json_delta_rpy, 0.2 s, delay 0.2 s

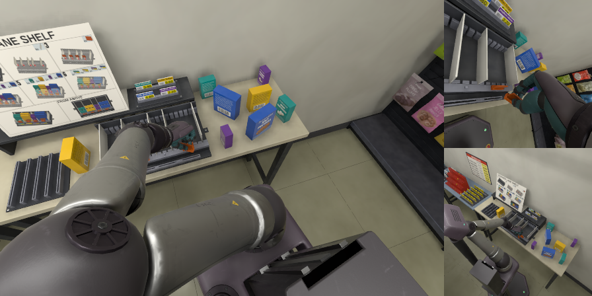R 381 56 102, -15 -22 -96, 70 -71 5, 0, tips 15 39 124, 24 53 126, 6 54 125, -10 43 56, -22 42 51. Base. Camera 1 123 693, 45 -24 -86, -47 -88 0

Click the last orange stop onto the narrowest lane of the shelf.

{"arm": {"position": {"x": 19.7, "y": 27.4, "z": 0.6}, "rotation": {"roll": -0.4, "pitch": -0.5, "yaw": 12.3}, "thumb": {"thumb_x": 0.0, "thumb_y": 2.1, "thumb_z": -1.0}, "index": {"index_x": -0.1, "index_y": -1.2, "index_z": -0.7}, "middle": {"middle_x": -0.7, "middle_y": -1.0, "middle_z": 0.0}}}
